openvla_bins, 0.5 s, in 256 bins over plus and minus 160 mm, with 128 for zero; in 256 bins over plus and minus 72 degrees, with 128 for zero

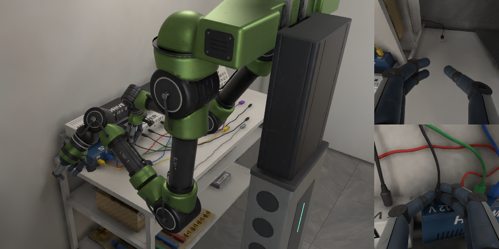R -235 71 1714, -21 90 37, -42 26 -87, 7, tips 0 -10 144, 12 15 147, -12 13 148. L -381 157 1257, -37 63 68, -60 40 -70, 24, tips 0 21 145, 12 -20 147, -12 -20 147. Base. Camera 1764, 3 -86 -51

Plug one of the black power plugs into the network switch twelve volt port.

140 120 101 130 118 123 43 128 120 129 128 133 128 128 134 127 128 128 128 128 128 128 49 128 128 128 128 128 128 128 128 128 128 128 128
